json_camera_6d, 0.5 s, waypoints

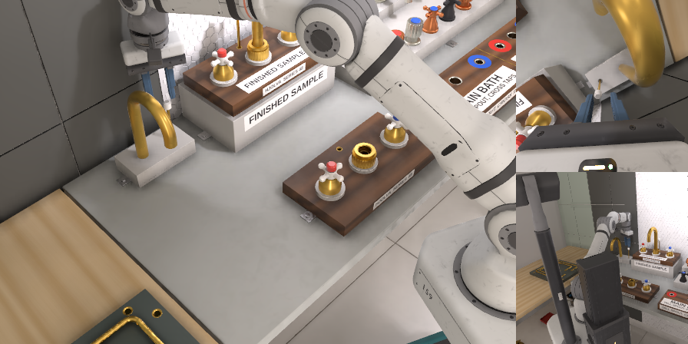R -192 -155 1198, 3 70 71, -95 25 -20, 31. Base. Camera 894, -3 -70 -71
{"arm": {"position": [-0.192, -0.155, 1.198], "rotation": [0.315, 0.669, -0.673, -0.948, 0.246, -0.199], "gripper": 0.031}, "base": [0.000, 0.000, 0.000]}

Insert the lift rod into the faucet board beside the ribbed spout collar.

{"arm": {"position": [-0.184, -0.142, 1.219], "rotation": [0.317, 0.669, -0.672, -0.948, 0.248, -0.200], "gripper": 0.031}, "base": [0.000, 0.000, 0.000]}
